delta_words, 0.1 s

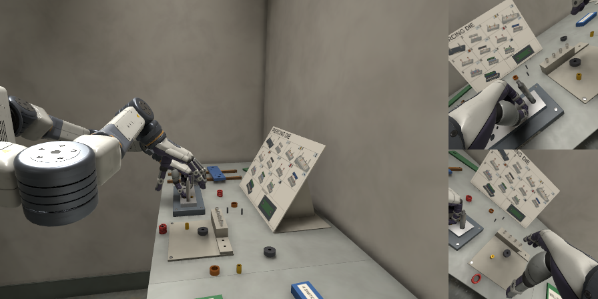R -122 263 732, 1 100 0, 97 -1 25, 96, tips 15 -12 123, 21 106 124, 4 106 125, -13 107 122, -28 104 102. L -145 378 949, 7 98 -19, -100 7 -1, 0, tips 12 -44 123, 16 -53 125, 7 -45 63, -10 -43 56, -22 -41 51. Base. Camera 1209, 0 22 98, 100 0 0

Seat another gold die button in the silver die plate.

R down 1t500500500i500500500r500500500l500500500 L right 9 down 28 away 3 tipleft 2t504492498i501510496m500500500r500500500l501501501 B500500500
